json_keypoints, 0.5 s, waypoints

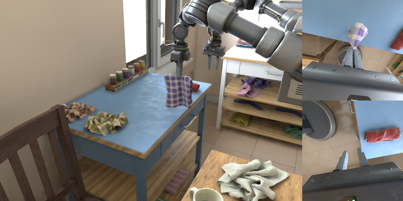R 499 -209 924, 0 0 -100, 100 1 0, 30. L 578 70 955, 0 0 -100, 0 -100 0, 3. Base. Camera 93 1179 1385, 45 -78 -43, -87 -50 -1
{"right": {"points": [498.6, -209.1, 1044.5, 474.2, -209.5, 924.3, 524.2, -209.2, 924.6]}, "left": {"points": [577.3, 70.1, 1075.4, 577.7, 58.8, 955.4, 577.7, 81.6, 955.4]}, "base": [0.0, 0.0, 0.000]}

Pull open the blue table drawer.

{"right": {"points": [501.8, -209.3, 1042.7, 477.0, -209.7, 922.7, 527.0, -209.4, 922.7]}, "left": {"points": [580.4, 69.9, 1073.6, 580.3, 60.1, 953.6, 580.3, 80.1, 953.7]}, "base": [-19.0, 0.0, 0.000]}
